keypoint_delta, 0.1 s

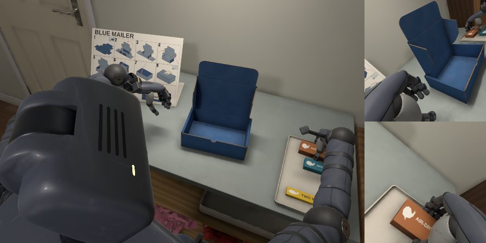R 523 777 660, 3 100 6, 41 -7 91, 53, tips 15 11 125, 21 80 126, 4 79 125, -12 79 122, -28 76 109. L -68 663 759, 27 96 -12, -77 14 -62, 33, tips 15 -23 125, 20 -71 126, 4 -71 125, -13 -71 121, -28 -74 110. Base. Camera 1601, 1 69 72, 100 -1 0

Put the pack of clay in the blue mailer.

R499477500507499512495502486t500512499i500494500m500496500r500499500l500500500 L500500500503499503496501497t500500500i500500500m500500500r500499500l500500500 B500500500
